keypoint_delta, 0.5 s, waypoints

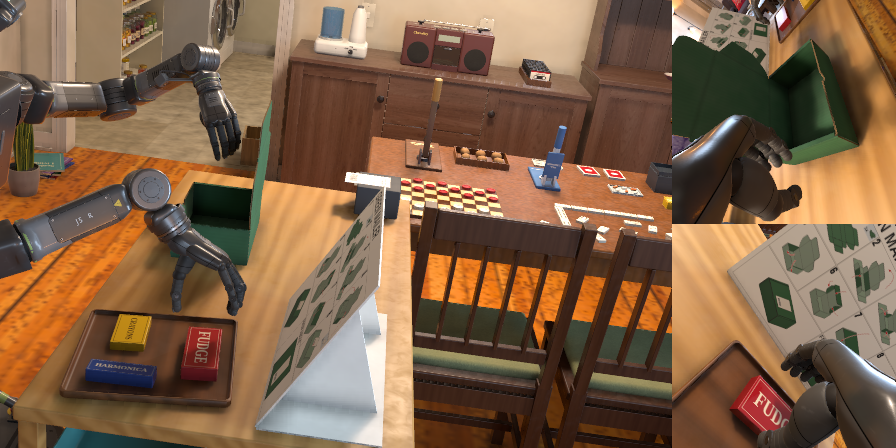R -139 697 1283, 4 98 -20, 98 0 20, 76, tips 15 1 124, 21 92 125, 4 92 125, -12 93 122, -27 94 107. L -203 632 1919, 23 97 8, -32 0 95, 30, tips 15 -24 124, 21 -69 126, 4 -69 125, -12 -70 121, -27 -72 109. Base. Camera 779, 5 38 92, 99 -12 0

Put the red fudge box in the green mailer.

R510506457498501510492500485t500500500i500500500m500500500r500500500l500500501 L500505500499499503502499495t500501500i500500500m500500500l500500500 B500500500
